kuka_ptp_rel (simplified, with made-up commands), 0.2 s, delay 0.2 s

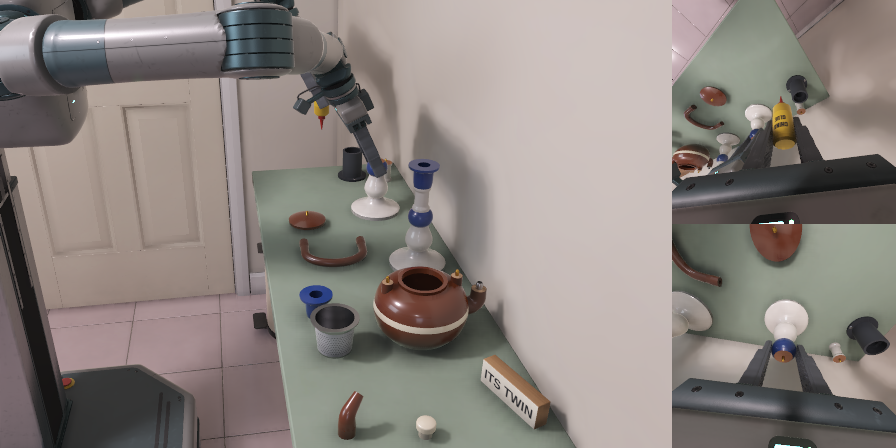R joints 99 27 -110 99 -109 65 -104, 718 -106 104, 42 3 -91, -5 100 1, 44. L joints 104 33 -101 116 -107 65 -121, 639 59 199, 43 -24 -87, 49 87 0, 33. Torso joints 766. Base. Camera 419 -1376 649, 15 87 -47, 99 -16 1

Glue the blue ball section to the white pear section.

R: PTP_REL {A1 -0.06, A2 -0.10, A3 -0.01, A4 -0.01, A5 -0.08, A6 0.01, A7 0.12}
R: GRIP(62.6)
L: PTP_REL {A1 0.75, A2 0.75, A3 0.42, A4 3.30, A5 -0.04, A6 0.97, A7 1.91}
L: GRIP(28.3)
